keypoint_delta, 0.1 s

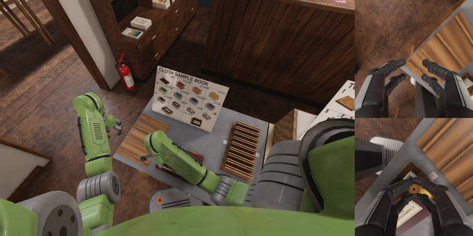R -76 780 197, 0 100 0, -36 0 93, 0, tips 19 -4 147, 18 6 146, -18 4 146, -18 -2 145. L -334 706 322, -1 100 1, 95 0 32, 34, tips 18 25 147, 18 -25 147, -18 -25 147, -18 25 146. Base. Head -10 60. Camera 1654, 0 87 50, 100 0 0

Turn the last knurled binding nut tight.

R500499499500501502499501502t500507496i500489494m500490495r500508495 L500500500504500501495500498t500500500i500500500m500500500r500500500 B500500500
